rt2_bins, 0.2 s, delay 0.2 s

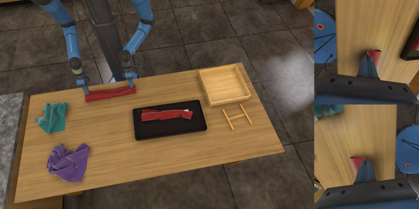R 306 -203 29, 42 -1 -91, -91 0 -42, 3. L 310 114 28, 42 0 -91, 91 -1 42, 3. Base. Camera 1028 191 1121, -44 6 -90, 18 98 -2

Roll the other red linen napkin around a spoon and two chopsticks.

0 128 128 127 128 128 128 241 128 128 128 128 128 128 245 128 128 128
